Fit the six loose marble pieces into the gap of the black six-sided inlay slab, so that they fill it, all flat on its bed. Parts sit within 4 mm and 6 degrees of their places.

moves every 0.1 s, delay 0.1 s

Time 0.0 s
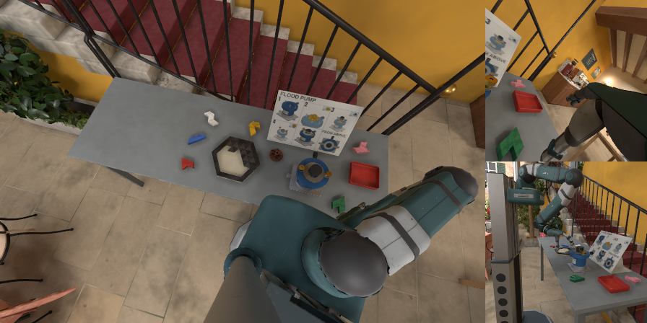C568 R610719282540588525580453539096t515488623i521606624m504606625e623623284 E529569

hold
Rm500498500
Ri498500500m500481499
Ri496500500m500456485
Ri495500500m501445462
Rm502459456
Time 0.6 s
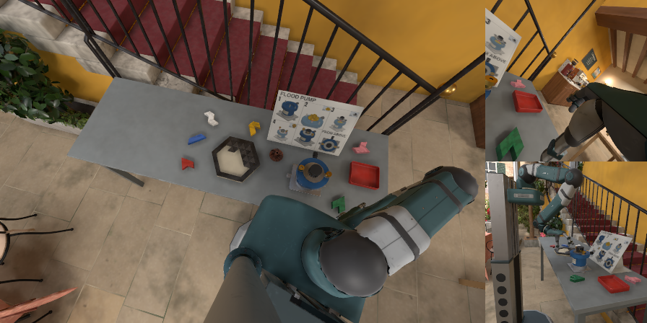C568 R610719282540588525580453539086t515488623i518605624m504572617e623623284 E529569

Ri498500500m502483469
Rm501496487
Rm500499494
Rm500500496
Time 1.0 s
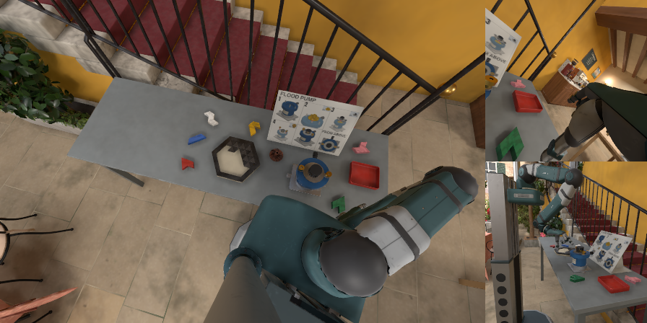C568 R610719282540588525580453539072t515488623i516605624m506544578e623623284 E529569

R500493500m500500497
R501482500
R501473501
R501480501
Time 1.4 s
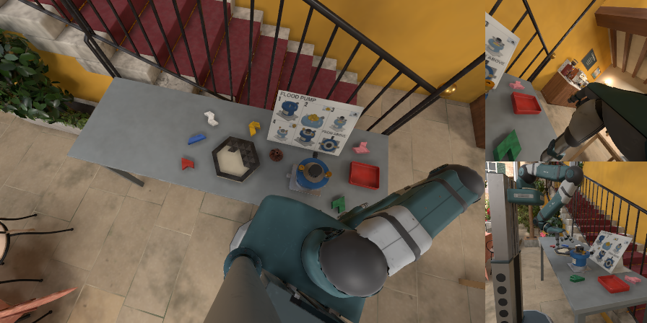C568 R610714282540588525580454539072t515488623i516605624m506544575e624620284 E529569

hold
hold
hold
B499500503
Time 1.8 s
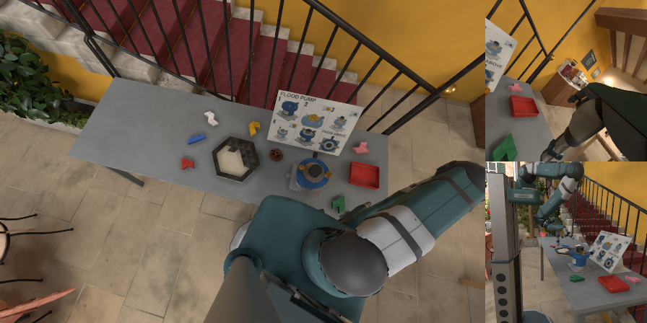C568 R610711282540588525580454539072t515488623i516605624m506544575e624615285 E529569

B498500510
B496500520
B494500531
B491500541
